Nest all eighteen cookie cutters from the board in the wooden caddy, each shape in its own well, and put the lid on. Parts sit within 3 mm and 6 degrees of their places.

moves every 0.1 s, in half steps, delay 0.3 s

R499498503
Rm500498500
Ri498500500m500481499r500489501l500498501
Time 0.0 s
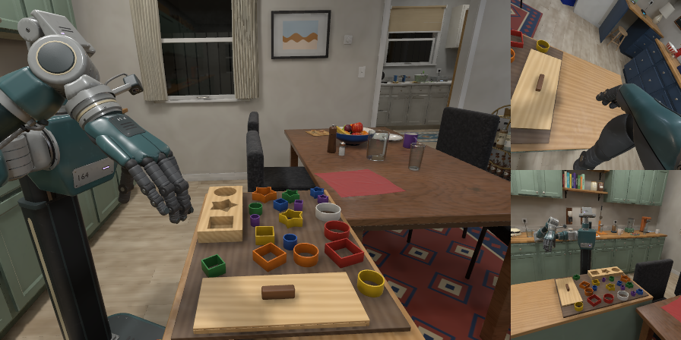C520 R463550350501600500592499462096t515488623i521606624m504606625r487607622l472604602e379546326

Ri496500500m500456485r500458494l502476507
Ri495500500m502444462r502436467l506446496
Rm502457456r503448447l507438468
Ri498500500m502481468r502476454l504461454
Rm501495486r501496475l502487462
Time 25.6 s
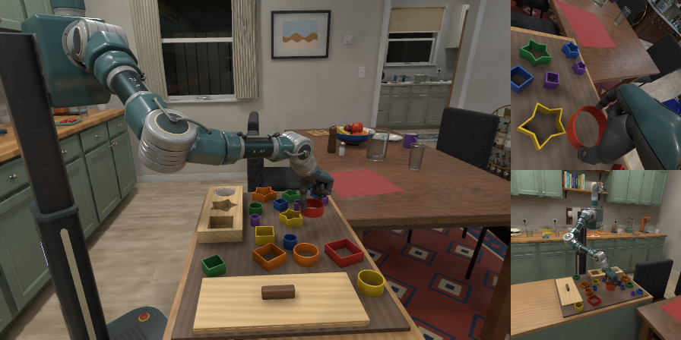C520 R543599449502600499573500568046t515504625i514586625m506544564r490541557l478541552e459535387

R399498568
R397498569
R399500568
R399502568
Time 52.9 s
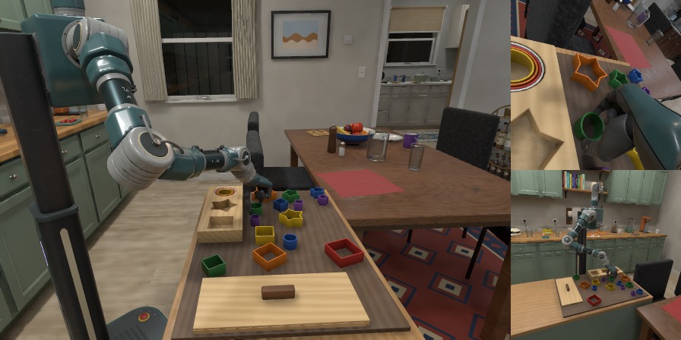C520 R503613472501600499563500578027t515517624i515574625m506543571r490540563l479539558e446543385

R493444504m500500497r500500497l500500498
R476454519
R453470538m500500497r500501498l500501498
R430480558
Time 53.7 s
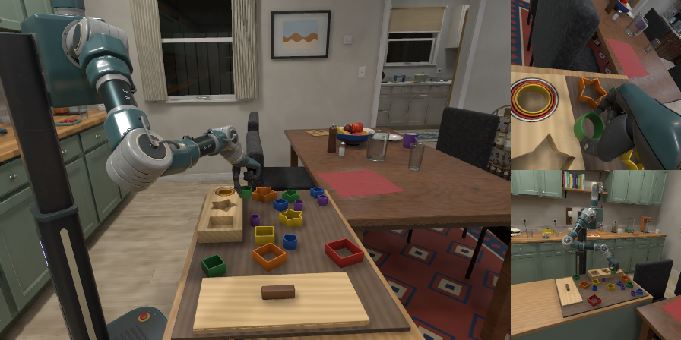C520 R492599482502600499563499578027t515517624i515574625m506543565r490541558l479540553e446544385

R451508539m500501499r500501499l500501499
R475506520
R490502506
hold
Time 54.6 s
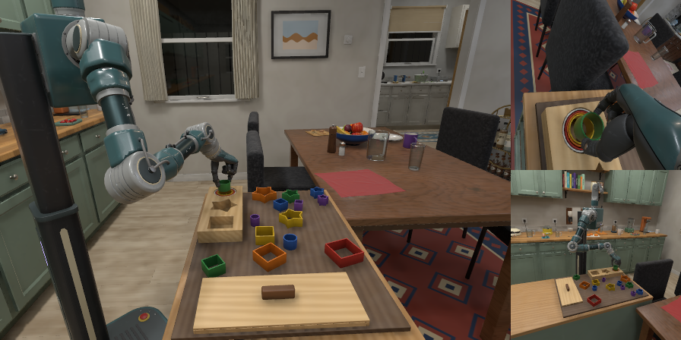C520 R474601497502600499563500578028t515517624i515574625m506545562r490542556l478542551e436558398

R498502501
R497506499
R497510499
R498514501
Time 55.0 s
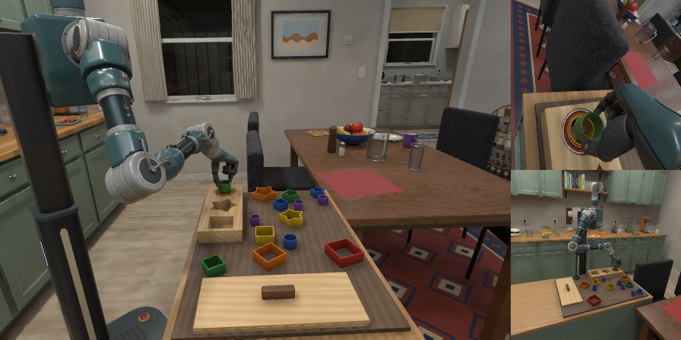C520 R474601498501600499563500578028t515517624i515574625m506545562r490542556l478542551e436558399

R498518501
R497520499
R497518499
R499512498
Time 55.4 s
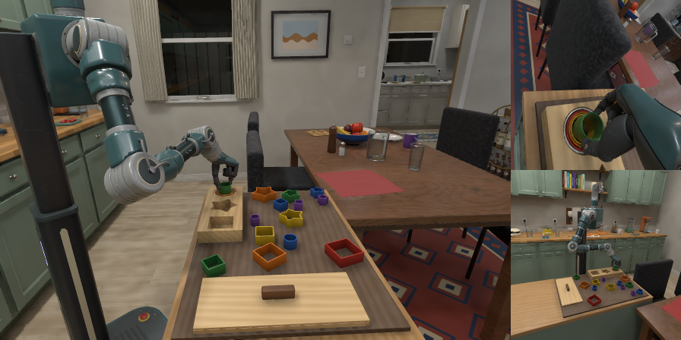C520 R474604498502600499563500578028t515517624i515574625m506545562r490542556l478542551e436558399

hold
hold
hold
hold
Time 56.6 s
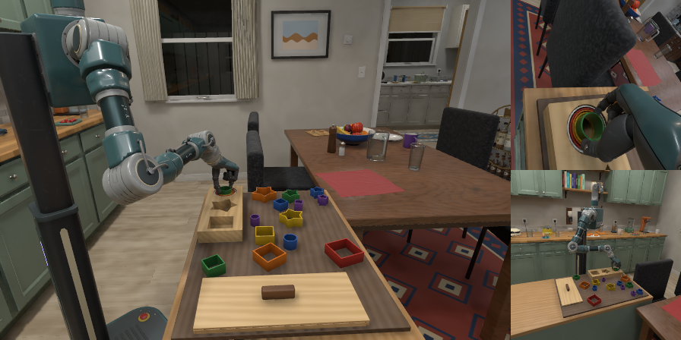C520 R474607498501600499563500578030t515516624i515576625m506545562r490542556l478542551e435559399

R522480466500502500500t500501500m500499506r500499506l501497503
R537484445500504500500m500500507l501498505
R548488429500504500500i500501500m500500506l500499503
R556494415500504500500m500500505r500500502l500500502
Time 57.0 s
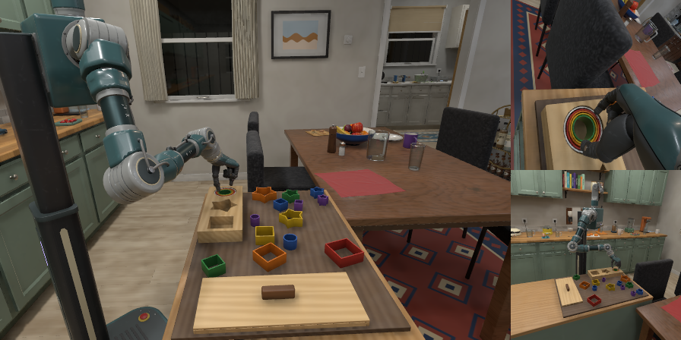C520 R475604496502600499563500578032t515515624i515577625m506545563r490541557l478542551e436558398

R561498407500504500500m500499504r500500502l500500502
R564498405500506500500m500499503r500500502
R565498407r500500502
R564500408499504498500m500500501r500500502l500500502
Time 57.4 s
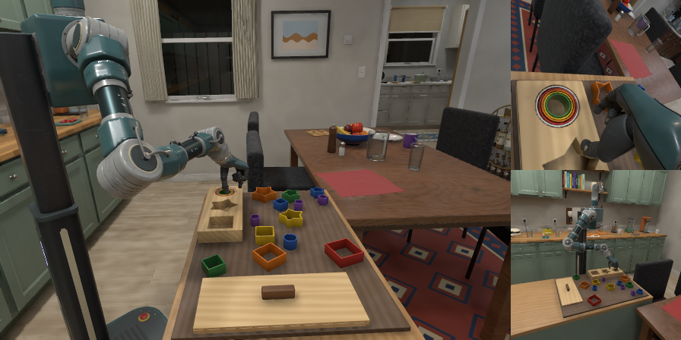C520 R485602481501600499565500576031t515515624i515578625m506544571r490540562l478540555e440547386

R563502406499506498500r500500502
R563502406500506500500
R564504405498506501500l501500501
R564508405497506499500
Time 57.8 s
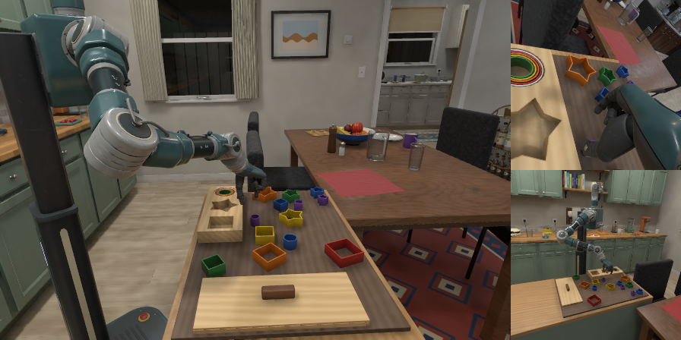C520 R500601461501600500567499574031t515515624i515578625m506543574r490540565l478539557e444531374

R562512409499506498500
R557512417e537444503
R550510428499504498500e519478505
R536506448e498510501
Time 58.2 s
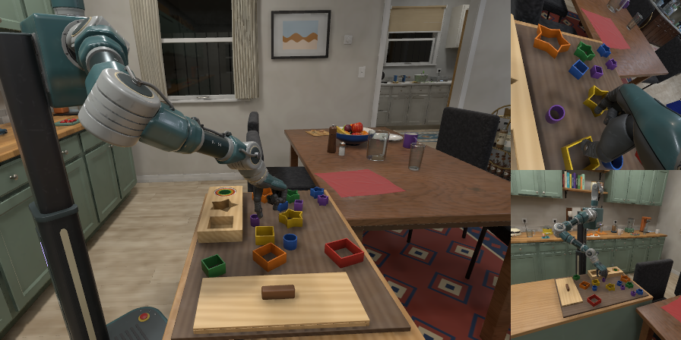C520 R513603440501600499571500571031t515515624i515578625m506543574r490540566l479539559e449514368

R520504467500502500500e486526499
R505502485e488522500
Re496510500
hold
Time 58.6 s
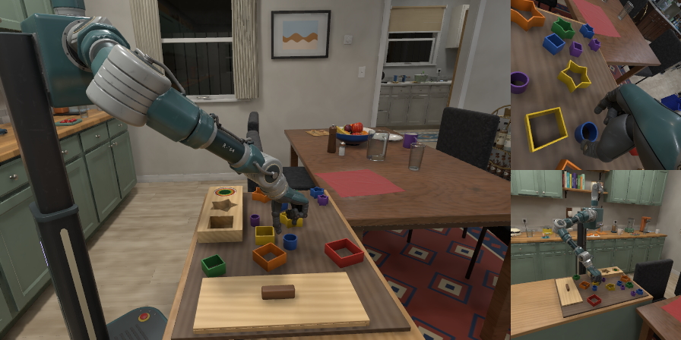C520 R525605425502600499572499569031t515515624i515578625m506543574r490540566l479539559e453509368

hold
hold
hold
hold
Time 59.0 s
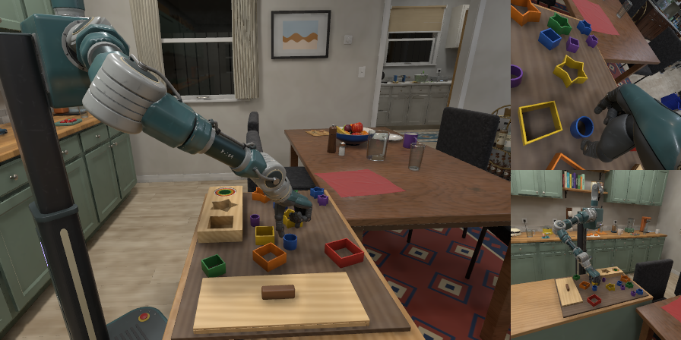C520 R526605422501600499573499569031t515515624i515578625m506543574r490540566l479539559e451511368

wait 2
R499514505
R499528510
R500532507
R498526504t500503500i501497500
R497514502t500508500i501491500
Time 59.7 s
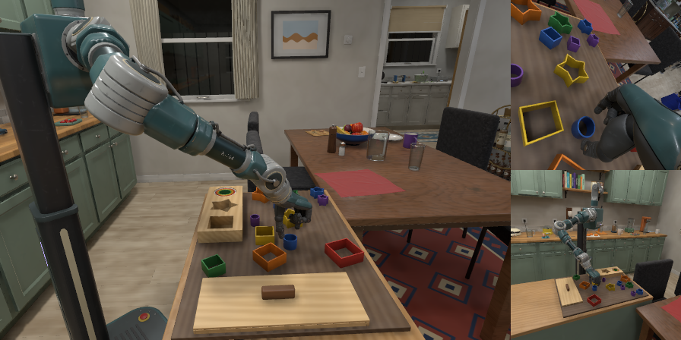C520 R526608423501600499573500569031t515515624i515578625m506543574r490540566l479539559e452512369

Rt500512500i500488500
Rt500502500i500498500
Rt500505499i500495499m500500499r500500498l500500499
Rt501509498i502490498m500500497r500500497l500500497
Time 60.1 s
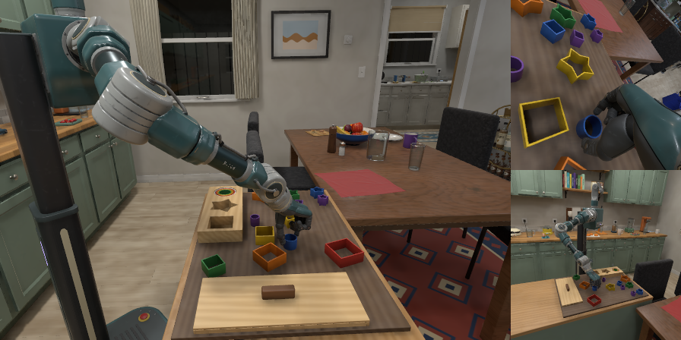C520 R526612423501600499573499569024t515520624i515573625m506543574r490540566l479539559e452516371

Rt501511498i501489498
Rt500512498i501488498m500500497r500500497
R497496502m500500497r500500497l501501498
R497484502m500500497l501501498
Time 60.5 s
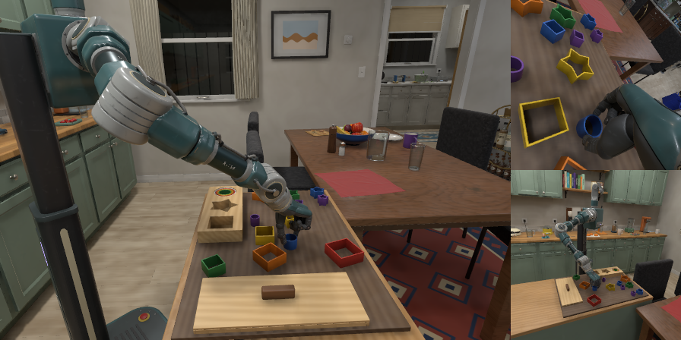C520 R526612423501600499573499569020t515522624i516571625m506544572r490540564l479539557e452516371

R497472502t501512498m500500497r500500497l501501498
R497458502498500501500m500500497r500500497l500500498
R494450506e493478488
R485454518m500500497r500501497l500500498e478498487
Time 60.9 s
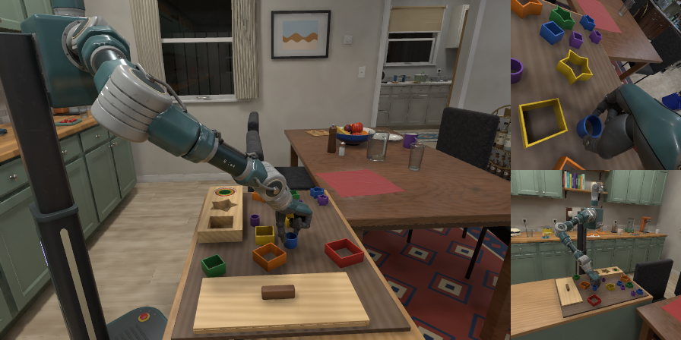C520 R526610423501600499573499569020t515523624i515571626m506544569r490540561l479540555e453515370

R473466533e468522489
R459478555e465540496
R445484575i502488497m500501498r499501499l500501499e469548502
R436490588
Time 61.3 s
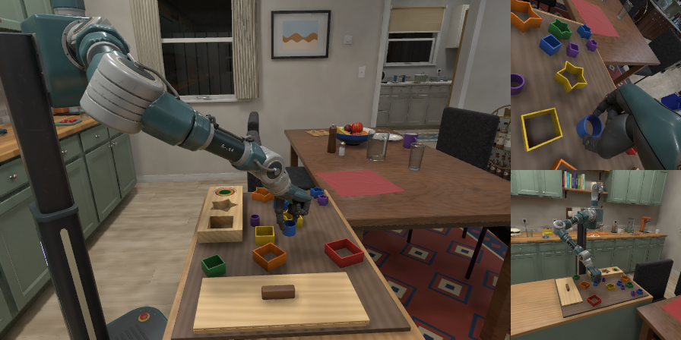C520 R525601426501600499573500569020t515523624i515571626m506544565r491541558l479540552e450511368

R432496592
R431498595r500501499
R431498595
R431500595
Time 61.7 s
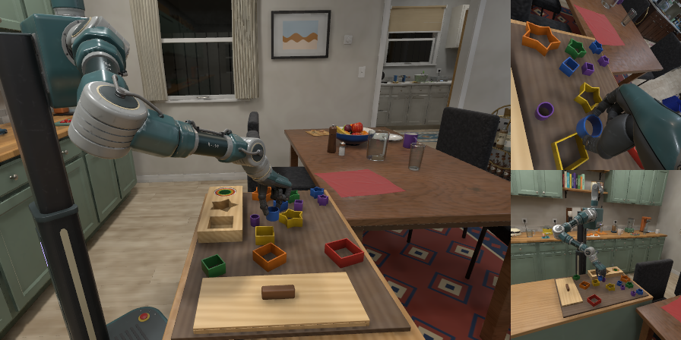C520 R513599442501600499573500568020t515523625i515571625m506545563r490542557l478541551e443521368

R431500595
R433500594502498499500
R432502592
R430504593
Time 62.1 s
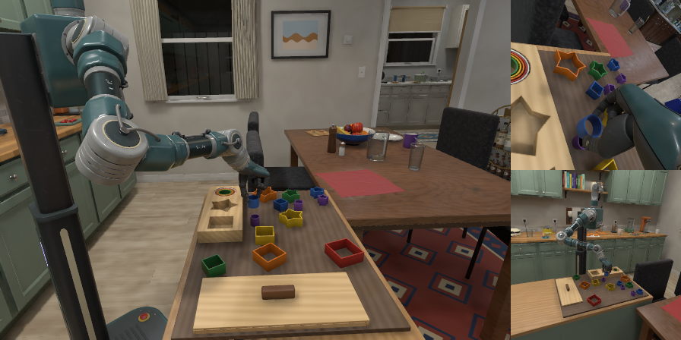C520 R499599462501600498573500568020t515523625i516571625m506545563r490542556l478541551e439536374

R432504592
R438504584
R447506571
R459504553
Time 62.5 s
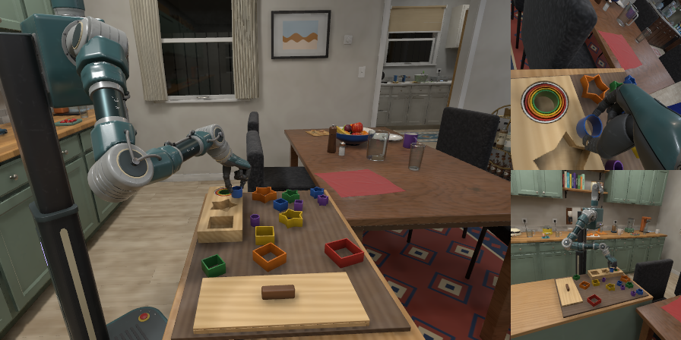C520 R485599482502600499573499569020t515523625i516571625m506545563r490542556l478541551e435551387

R473504533
R486502515
hold
hold
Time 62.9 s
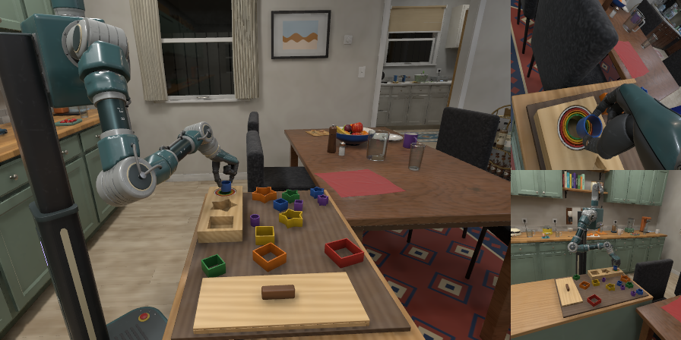C520 R475600496502600499573499569020t515523625i516571625m506545563r490542556l478541551e430561400

hold
hold
hold
R499500498
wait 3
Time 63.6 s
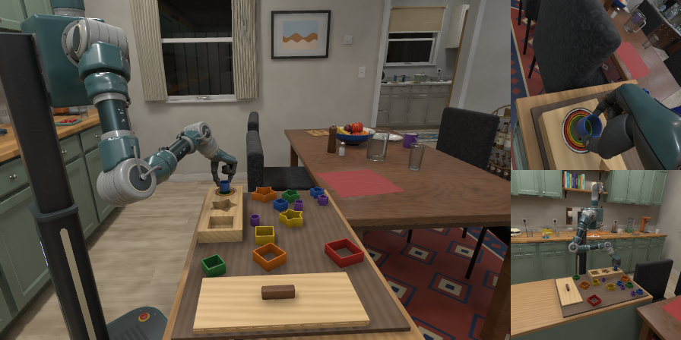C520 R474601497502600499573500569020t515523625i516571625m506545563r490542556l478541551e429562402

R497500502
R496502505
R496502505
R497504502
R498506501
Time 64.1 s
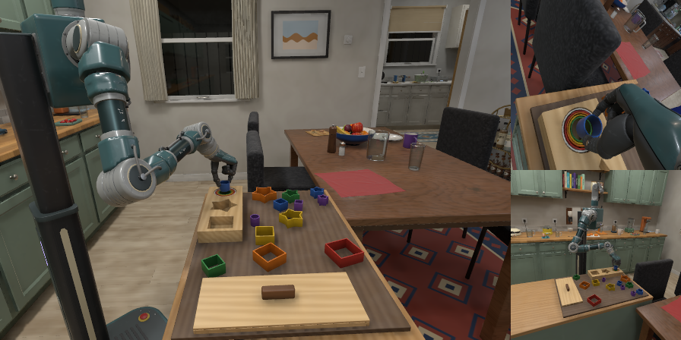C520 R474601497502600499573500569020t515523625i516571625m506545563r490542556l478541551e429562402

R498510501
R498514501t502512497r500501500
R497520499
R498522501
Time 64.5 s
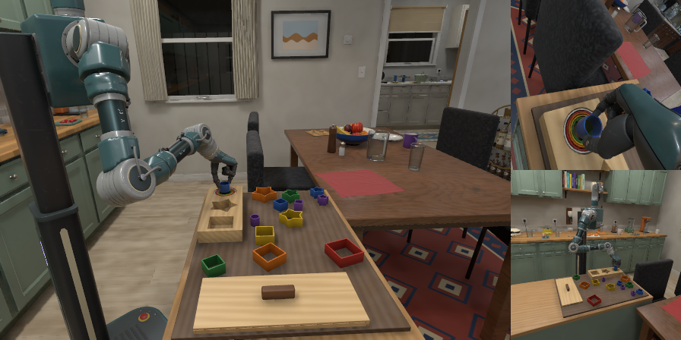C520 R474602498501600499573500569020t515523625i516571625m506545563r490542556l478541551e429563403

R500520500
R500512500
hold
hold
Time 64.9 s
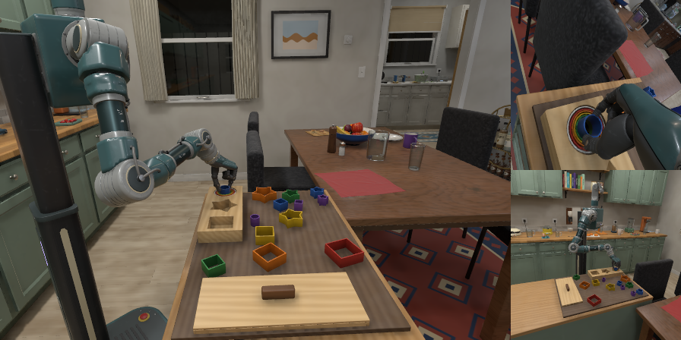C520 R474607498501600499573500569020t516523624i516571625m506545563r490543556l478541551e428563403

hold
R497498502
Rt501509498i501492498
Rt500503500i500497500
Rt500499500i500501500
Rt500498500i500501500
R497498499t500498500i500502500
R497488499t500498500i500502500
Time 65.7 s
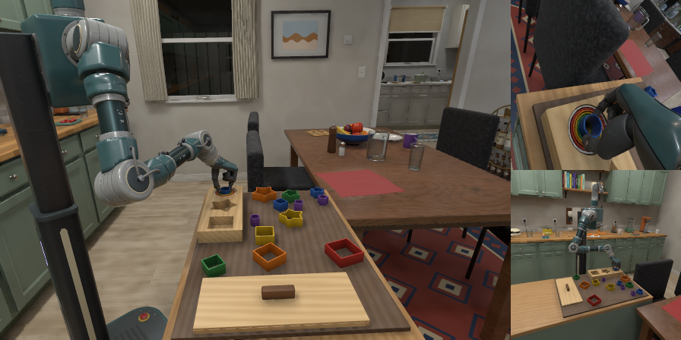C520 R474608498502600499573500569021t516522624i515571625m506545563r490543556l478541551e428563403

R499478498t500499500i500501500
R508476486m500499504r500499502l500499502
R520480467500498500500m500500506r500500504l500499503
R533484443500494500500m500500507r500499505
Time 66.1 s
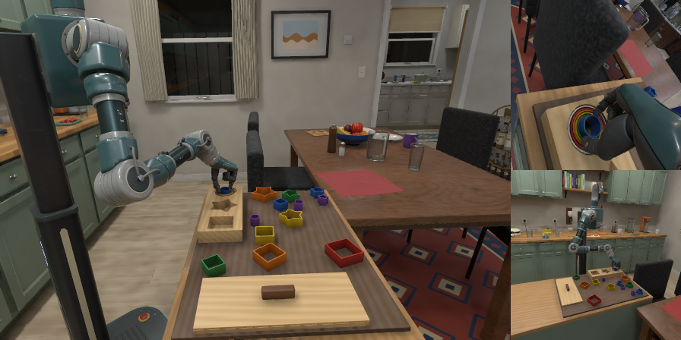C520 R474607498502600499573499569024t516520624i515573626m506545563r490543556l478541551e428563403

R543490425500492500500m500500506r500499503l501499505
R551494413500492500500m500499505r500497504
R556498408500494500500m500499504r500498504l500499504
R557502405500494500500l500499502
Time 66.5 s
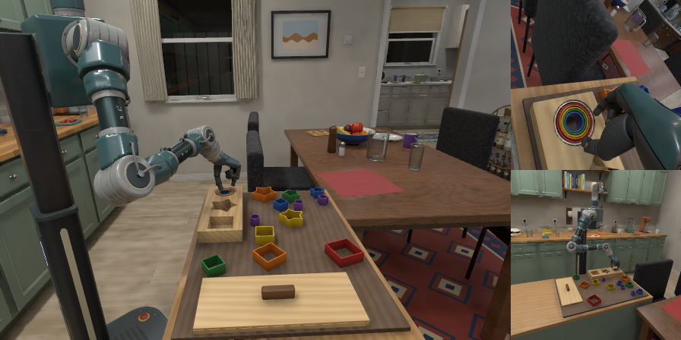C520 R478602491502600499571500570025t516519624i515574626m506544568r490543560l478540554e431558396

R556506408500492500500r500500502l500500502
R552510415500492500500r500500502
R545514428499494498500t499500500
R532516448
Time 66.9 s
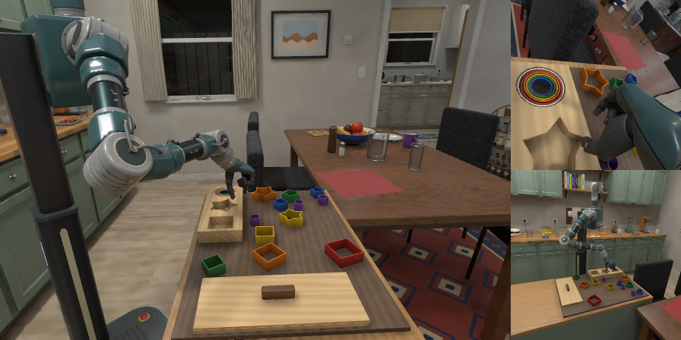C520 R490602471501600499567500574024t516519624i515574626m506543574r490540564l478539558e438542379

R519512465500498500500
R509506483
hold
R498500501
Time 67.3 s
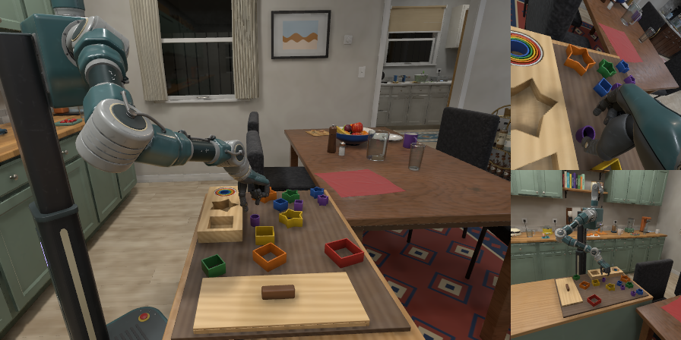C520 R500605455502600500564499577024t515519624i515574626m506543574r490540566l479539560e443528371

hold
R498502501
R498516501
R498532504
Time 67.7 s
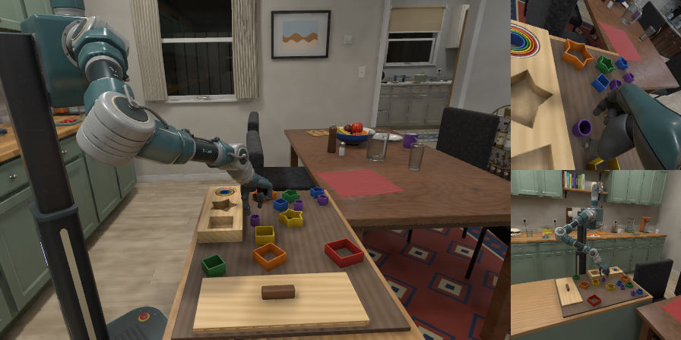C520 R502605453501600500563499578024t515519624i515574626m506543574r490540566l479539560e444525371

R498534504
R499528503t500503500i499497500
R498514501t500508500i500491500
R498504501499498498500t500512500i500488500
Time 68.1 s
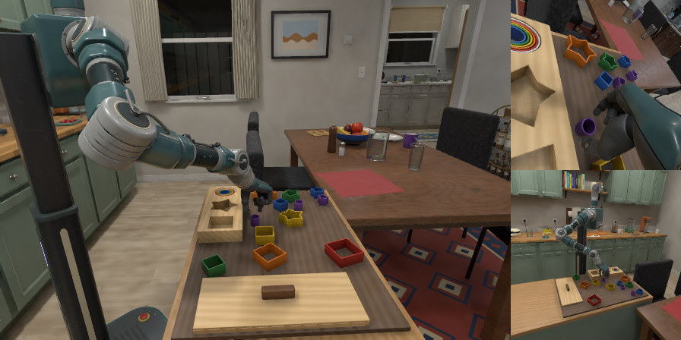C520 R502610453501600500563500577024t515519624i515574626m506543574r490540566l479539560e444527372

Rt500501500i500497500
R498498501500500500500t501505499i501495498m500500499r500501499l500500499
Rt501509498i502490497m500500497r500500497l500500497
Rt501512497i501489497l501500497
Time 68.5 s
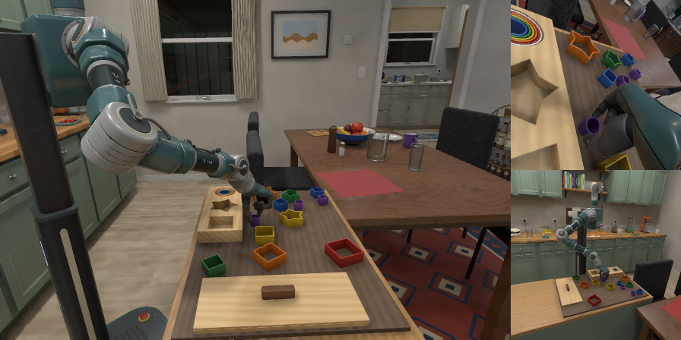C520 R502613453502600499563499578015t515526625i515567626m506543574r490540566l479539560e444530373

Rt501512497m500500497r500500497
Ri501489497m500500497r500500497l501501498
R498486501m500500497r500500497l500500498
R498470501m500500497r500500497l500500498
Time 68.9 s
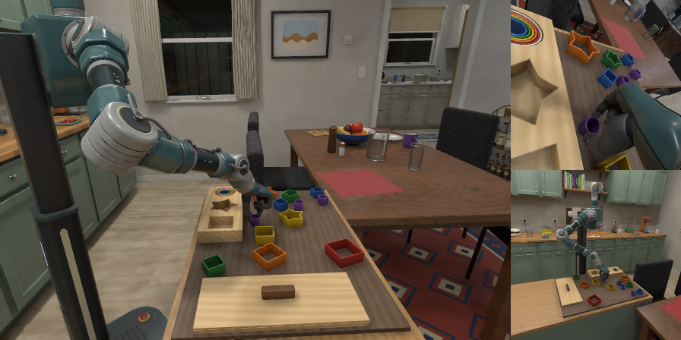C520 R502613453501600499563500578014t515526624i515566625m506543571r490540563l479539557e444530373

R498454501m500500497r500500497l500500498
R495448503
R487456517m500500497r500501497l500501498
R476470533
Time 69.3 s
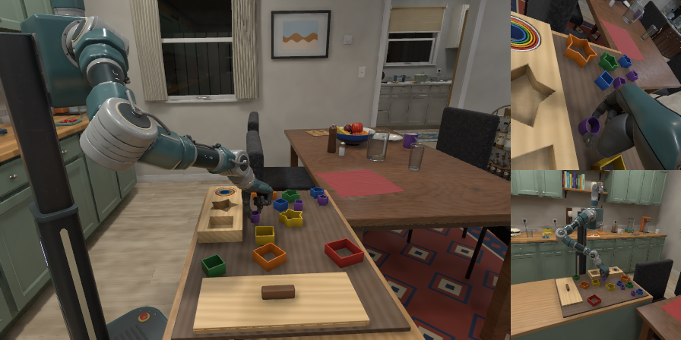C520 R502609453502600499563500578014t515526624i515566625m507543568r491540560l479540555e444528372

R463480555
R451486574t500511497m500501498r499501499l500501498
R442492586
R439496593
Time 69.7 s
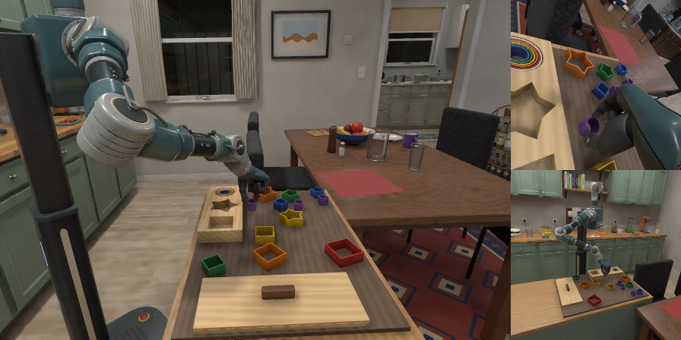C520 R499600458502600499563499578014t515527624i515566625m507543565r491541557l479541552e444526371

R439500596m500501499r500502499
R439502593
R443504583
R450506572
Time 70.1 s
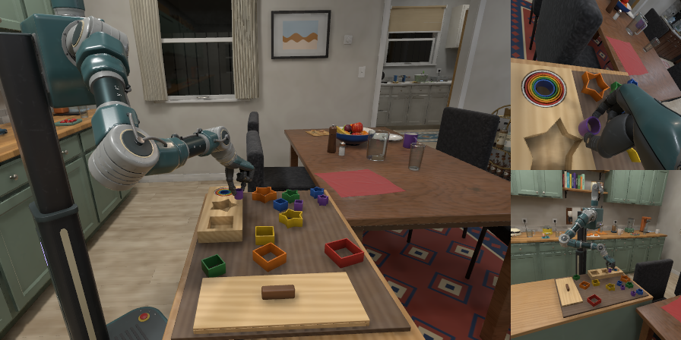C520 R487599477502600499563499578014t515527624i515566625m507544563r490542556l478542551e441541380

R462506553
R476504533
R487502517
hold
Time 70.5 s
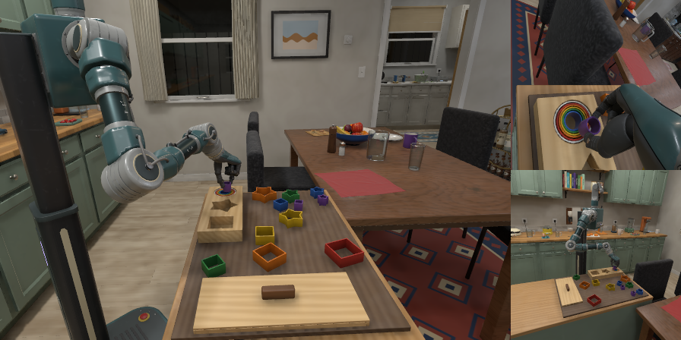C520 R476600494502600499563500578015t515527624i515566625m507545562r490543556l478542551e437555394

hold
hold
R497500499
R497502502
R497508502
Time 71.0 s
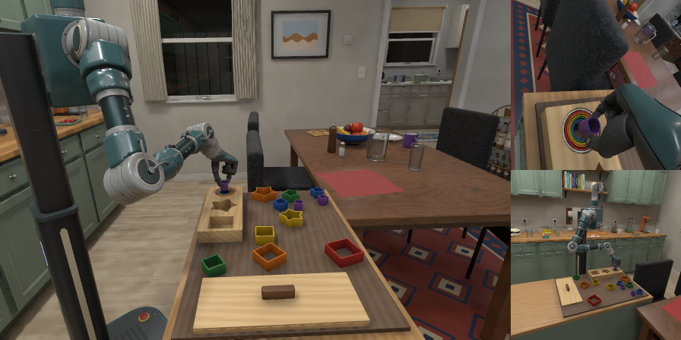C520 R474601497502600499563500578015t515526624i515566625m507545562r490543556l478542551e436559399

R498512501
R497518499
R497522499
R500522500
R503518501500500500500
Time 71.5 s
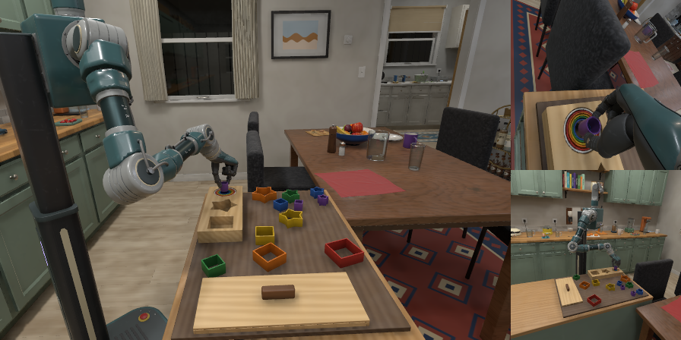C520 R474602497502600499563500578015t515526624i515566625m507545562r490543556l478542551e435559399

R503512501
hold
hold
hold
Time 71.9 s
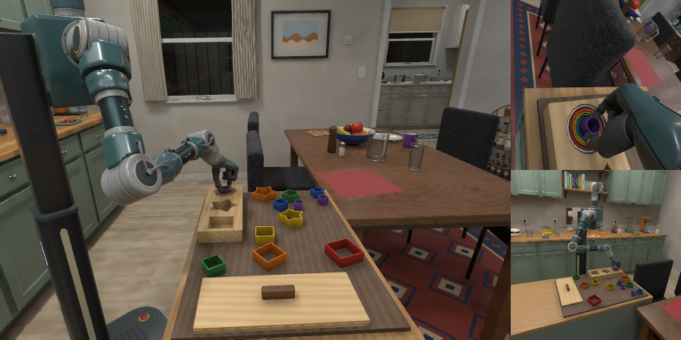C520 R474607497501600499563500578015t515526624i515566625m507545562r490543556l478542551e434559399

R497498502
R496498505
hold
hold
R497500499
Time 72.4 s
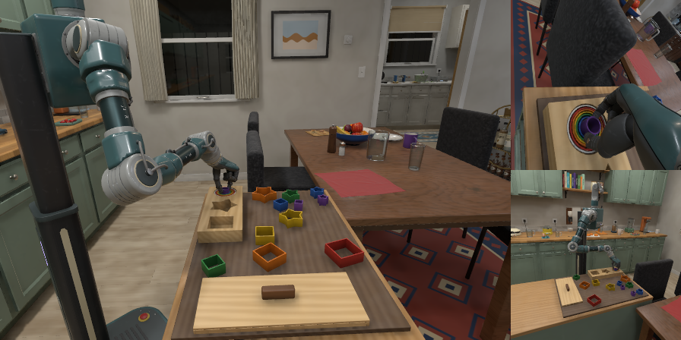C520 R474608497501600499563500578015t515526624i515566625m507545562r490543556l478542551e434559399

R496500498t501508498i501492498
Rt500503500i500497500
Rt500499500i500501500
Rt500499500i500501500
R498498501t500501500i500499500
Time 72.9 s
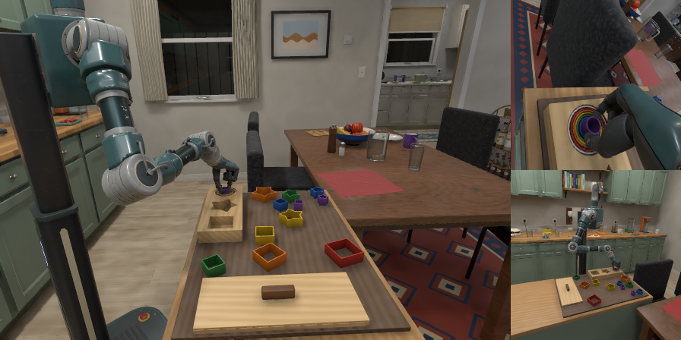C520 R474608498501600499563500578015t515526624i515566625m507545562r490543556l478542551e434560400

R498488501t500501500i500499500
R503478501t500497500i500503500
R527476502500504500500t500490500i500511500m500499504r500498504l500499503
R556480504500510500500t501483499i501518499m500498507r500499504
